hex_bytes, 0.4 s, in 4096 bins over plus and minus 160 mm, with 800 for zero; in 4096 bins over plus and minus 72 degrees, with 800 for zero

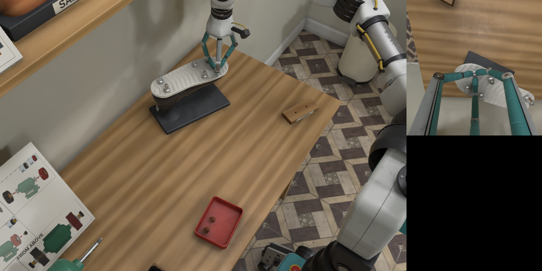R 71 888 913, 0 100 0, -89 0 -45, 9, tips 0 -10 198, 12 4 199, -7 7 199. Base. Camera 1071, 2 81 58, 100 -3 0

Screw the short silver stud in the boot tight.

800800800800800800EBE7FA76C82A90F8188437808CA84C800800800
